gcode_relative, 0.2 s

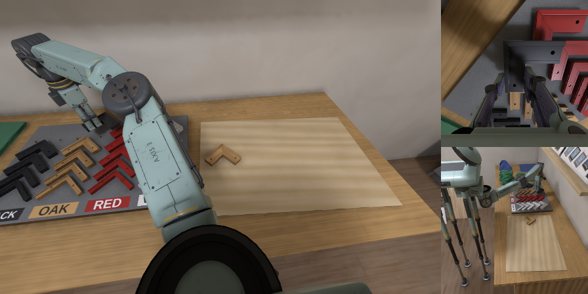R 785 398 91, 0 1 -100, -72 -69 0, 35. Base. Head -8 50. Camera 232 -11 526, 64 -9 -77, -14 -99 0

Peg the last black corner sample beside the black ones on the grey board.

G91 G1 X0.0 Y0.0 Z0.0 A0.0 B0.0 C0.0 S27.5
M100 (base) 0.0 5.8 0.0
